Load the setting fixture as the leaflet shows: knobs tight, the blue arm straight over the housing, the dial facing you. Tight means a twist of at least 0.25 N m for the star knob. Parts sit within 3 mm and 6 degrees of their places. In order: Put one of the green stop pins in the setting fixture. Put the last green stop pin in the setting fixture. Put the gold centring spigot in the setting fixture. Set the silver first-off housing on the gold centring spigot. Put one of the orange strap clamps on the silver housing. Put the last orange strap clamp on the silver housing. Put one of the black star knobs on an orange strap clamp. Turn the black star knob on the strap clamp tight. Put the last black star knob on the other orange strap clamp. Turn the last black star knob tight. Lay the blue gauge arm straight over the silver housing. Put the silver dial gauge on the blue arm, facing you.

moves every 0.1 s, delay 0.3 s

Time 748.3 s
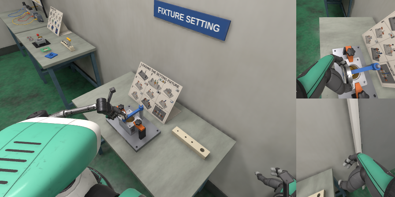C543 R605653319490565575599500514044t515517624i524576625m507577625r490540566l479539559e529618216 L461696425569572513562451439052t514488624i524422626m507420624r490457556l478458551e362668391

Lt501506500m500495501l500501503
Li500495500r500502507l501503504
Lt500501500l501501505
Lr500500504l500500503
Lr500500502l500500503
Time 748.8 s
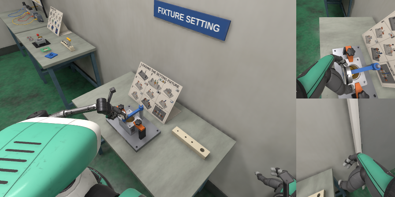C543 R605653319490565575599500514044t515517624i524576625m507577625r490540566l479539559e529618216 L461696425569572513562451439065t515493624i524413626m507413625r490459559l478459553e363668391

Lr500500502
hold
Ll501500501
L499499500
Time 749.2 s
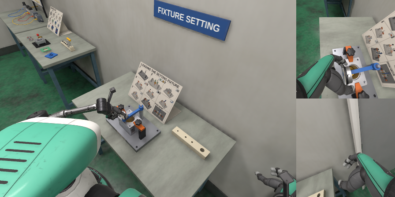C543 R605653319490565575599500514044t515517624i524576625m507577625r490540566l479539559e529618216 L461696425569572513562451439067t515494624i524412626m507412625r490459565l478461558e363668391

L494494498
L487488497
L479480495499500500500
L474472496500501500500
L471465502503502501500
L470462509506504502500t500503500i500497500m500496500
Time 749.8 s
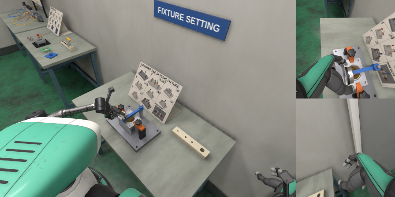C543 R605653319490565575599500514044t515517624i524576625m507577625r490540566l479539559e529618216 L459693425569572513562451439067t515494624i524412626m507412625r490459566l479461559e360667391

L467463515510506503500t500509500i500491500m500491500
L463467519512508504500t500513500i500486500m500486500
L460471520514509504500t500514498i500486498m500486500
L459472520515510503500t500509498
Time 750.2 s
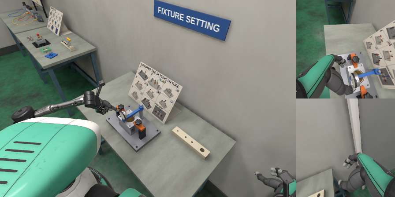C543 R605653319490565575599500514044t515517624i524576625m507577625r490540566l479539559e529618216 L448681426568572514561454436068t515495624i524412626m507411625r490459566l479461559e350657388

L459472519516510502500e470427446
L460472519517509502500e480439445
L459473520516509501500
L458475521515509501500
